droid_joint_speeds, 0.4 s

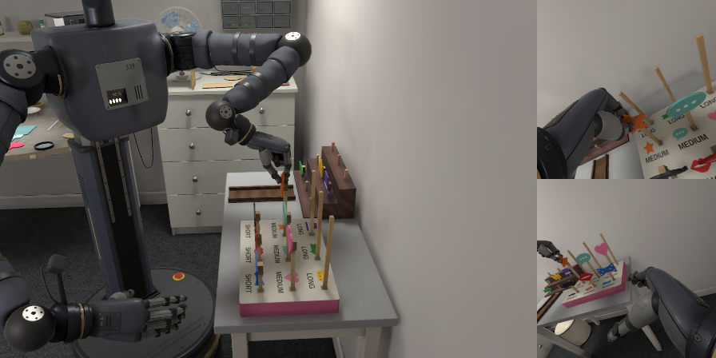R joints 41 44 -54 58 140 -65 -33, 545 -211 125, -39 80 -46, 88 47 8, 96, tips 15 -12 123, 21 106 124, 4 106 125, -13 107 122, -28 104 102. L joints 94 35 -114 122 47 -108 140, 489 208 217, 17 16 -97, -62 -75 -23, 0, tips 15 -39 125, 16 -55 126, 7 -45 63, -10 -43 56, -22 -42 51. Torso joints 678. Base. Camera 1164 -497 719, -64 62 -46, 70 71 -1

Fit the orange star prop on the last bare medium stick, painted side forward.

[0.00, 0.00, 0.00, 0.00, 0.00, 0.00, 0.00, 0.00, 0.000, 0.000, 0.000, 0.000, 0.000, 0.000, 0.000, 0.000, 0.000, 0.000, 0.000, 0.000, 0.000, 0.000, 0.000, -0.01, 0.01, -0.01, 0.01, -0.04, 0.00, 0.03, 1.00, 0.000, 0.000, 0.000, 0.000, 0.000, 0.000, 0.000, 0.000, 0.000, 0.000, 0.000, 0.000, 0.000, 0.000, 0.000, 0.000, 0.000, 0.000, 0.000]
